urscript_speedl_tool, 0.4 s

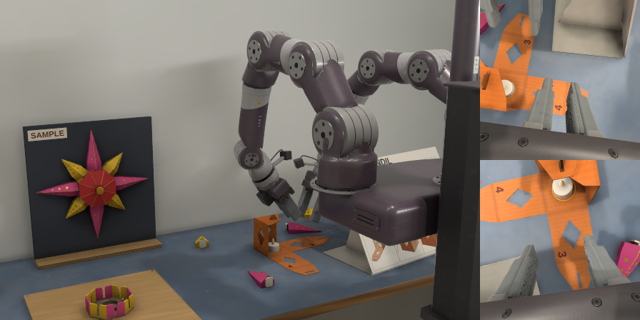R 195 560 1675, -35 91 -20, -50 0 87, 60. L 138 509 1539, 53 79 30, 50 0 -87, 20. Base. Camera 655, 0 23 97, 100 0 0

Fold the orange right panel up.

speedl(in_tool([-0.053, 0.023, 0.009, 0.00, -0.61, 0.00]), a=5) # right
rq_move(0) # right
speedl(in_tool([-0.083, -0.039, 0.062, 0.00, 0.11, 0.00]), a=5) # left
rq_move(200) # left
set_base([0.000, 0.000, 0.000])
